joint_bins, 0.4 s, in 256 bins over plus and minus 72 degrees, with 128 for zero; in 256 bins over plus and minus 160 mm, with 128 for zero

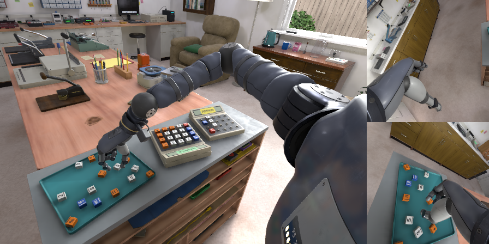R joints 100 67 -118 112 70 -37 26, 519 -267 74, 0 -1 -100, 87 49 -1, 14, tips 15 26 124, 15 67 125, 6 43 74, -10 40 66, -21 39 60. L joints 88 51 -61 120 68 -98 61, 503 197 293, 0 0 -100, -100 0 0, 96, tips 15 12 123, 21 -106 124, 4 -106 125, -13 -107 122, -28 -104 102. Torso joints 617. Base. Camera 255 123 534, 13 -83 -55, -98 -19 6

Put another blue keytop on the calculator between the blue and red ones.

122 102 132 106 158 136 91 37 128 128 128 128 128 128 128 128 128 128 128 128 128 128 128 128 128 128 128 128 128 128 255 128 128 128 128 128 128 128 128 128 128 128 128 128 128 128 129 128 128 128
